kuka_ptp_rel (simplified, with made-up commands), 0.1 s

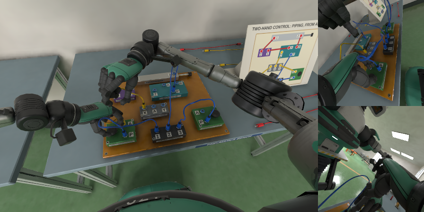R joints 65 23 -65 81 143 -91 -83, 342 51 1025, -54 46 -70, -54 45 71, 24, tips 17 20 107, 16 74 108, 6 43 74, -10 40 66, -21 39 59. L joints 100 68 -119 132 75 -29 17, 350 87 893, -13 -17 -98, -61 79 -6, 30, tips 15 -25 124, 24 -69 126, 6 -70 126, -10 -40 67, -22 -39 59. Torso joints 274. Base. Head -11 49. Camera 116 -16 1318, 57 -13 -81, -20 -98 2

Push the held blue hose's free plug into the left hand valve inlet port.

R: PTP_REL {A1 0.51, A2 0.04, A3 0.60, A4 0.14, A5 0.36, A6 -0.26, A7 0.85}
L: PTP_REL {A1 1.00, A2 4.02, A3 0.49, A4 0.69, A5 4.88, A6 -2.00, A7 -6.04}
